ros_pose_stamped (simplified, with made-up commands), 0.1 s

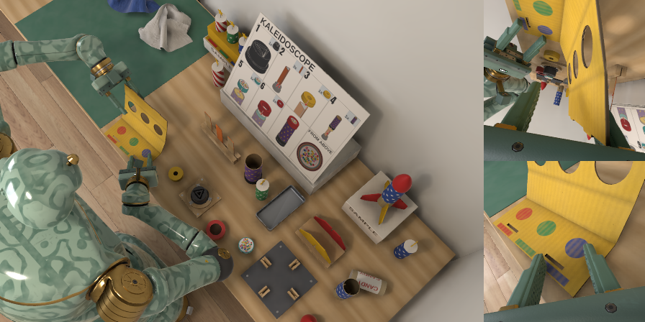R 372 120 17, 55 66 -51, 77 -64 0, 46. L 461 225 129, -5 -85 -53, 100 -2 -6, 56. Base. Camera 198 -502 1416, 26 25 -93, 69 -72 -1
right_pose: {position: {x: 0.3722, y: 0.1198, z: 0.0172}, orientation: {x: -0.787, y: -0.371, z: -0.446, w: 0.211}}
right_gripper: {position: 0.0459}
left_pose: {position: {x: 0.4615, y: 0.2248, z: 0.1286}, orientation: {x: 0.614, y: 0.624, z: -0.363, w: 0.319}}
left_gripper: {position: 0.0560}
base: {forward: 0.0000, left: 0.0000, turn_left: 0.000}

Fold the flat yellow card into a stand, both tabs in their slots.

right_pose: {position: {x: 0.3727, y: 0.1187, z: 0.0022}, orientation: {x: -0.797, y: -0.372, z: -0.429, w: 0.205}}
left_pose: {position: {x: 0.4623, y: 0.2262, z: 0.1275}, orientation: {x: 0.614, y: 0.624, z: -0.364, w: 0.318}}
left_gripper: {position: 0.0557}
base: {forward: -0.0001, left: 0.0000, turn_left: 0.000}
